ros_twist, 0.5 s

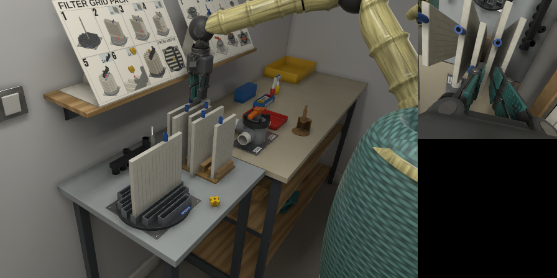R 813 0 273, 0 1 -100, 96 30 0, 20. Camera -89 699 734, 66 -56 -49, -62 -78 6

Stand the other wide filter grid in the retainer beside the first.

twist: {linear: {x: 0.000, y: -0.001, z: -0.008}, angular: {x: 0.00, y: 0.00, z: 0.00}}
gripper: {position: 0.020}
